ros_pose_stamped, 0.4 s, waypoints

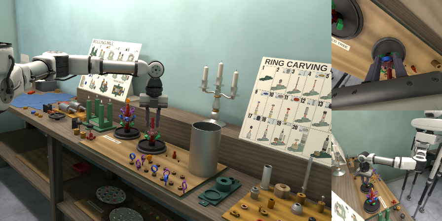R 819 -61 106, -1 -1 -100, 65 -76 1, 29. Camera -34 -705 461, 80 54 -27, 58 -81 7
pose: {position: {x: 0.8185, y: -0.0605, z: 0.1057}, orientation: {x: 0.939, y: 0.344, z: -0.006, w: 0.005}}
gripper: {position: 0.0286}

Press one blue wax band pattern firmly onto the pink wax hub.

pose: {position: {x: 0.8276, y: -0.0515, z: 0.1173}, orientation: {x: 0.941, y: 0.339, z: -0.005, w: 0.003}}
